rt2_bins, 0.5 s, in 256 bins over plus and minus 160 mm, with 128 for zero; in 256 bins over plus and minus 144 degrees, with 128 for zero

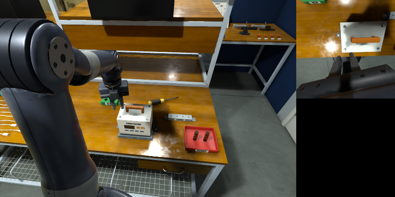R 459 19 210, -2 0 -100, 27 -96 0, 25. Base. Camera -9 -187 710, 72 11 -68, 13 -99 -3

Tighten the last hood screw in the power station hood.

0 120 127 135 128 128 128 105 128 128 128
